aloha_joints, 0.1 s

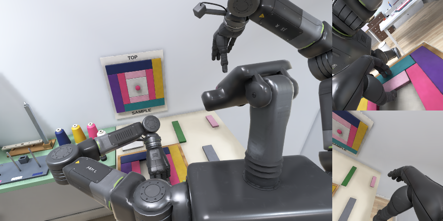R joints 145 12 -70 79 -88 112 -112, 437 -5 412, 0 0 -100, 100 0 0, 96, tips 15 -12 123, 21 106 124, 4 106 125, -13 107 122, -28 104 102. L joints 95 61 -87 121 136 -105 -104, 261 239 29, -28 -5 -96, 94 17 -29, 40, tips 15 -19 124, 24 -73 125, 6 -73 125, -10 -41 58, -22 -41 53. Torso joints 152. Base. Camera -177 178 640, 84 1 -55, -3 -100 -7
[1.655, 1.072, -1.526, 2.106, 2.380, -1.836, -1.810, 0.41, 0.015, -0.019, 0.124, 0.024, -0.073, 0.125, 0.006, -0.073, 0.125, -0.010, -0.041, 0.058, -0.022, -0.041, 0.053, 2.534, 0.213, -1.223, 1.383, -1.534, 1.956, -1.948, 1.00, 0.015, -0.012, 0.123, 0.021, 0.106, 0.124, 0.004, 0.106, 0.125, -0.013, 0.107, 0.122, -0.028, 0.104, 0.102, 0.152, 0.000, 0.000, 0.000]

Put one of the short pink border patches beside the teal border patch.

[1.658, 1.063, -1.521, 2.079, 2.383, -1.854, -1.819, 0.46, 0.015, -0.017, 0.124, 0.024, -0.076, 0.125, 0.006, -0.076, 0.125, -0.010, -0.041, 0.062, -0.022, -0.041, 0.056, 2.534, 0.213, -1.223, 1.383, -1.534, 1.956, -1.948, 1.00, 0.015, -0.012, 0.123, 0.021, 0.106, 0.124, 0.004, 0.106, 0.125, -0.013, 0.107, 0.122, -0.028, 0.104, 0.102, 0.152, 0.000, 0.000, 0.000]
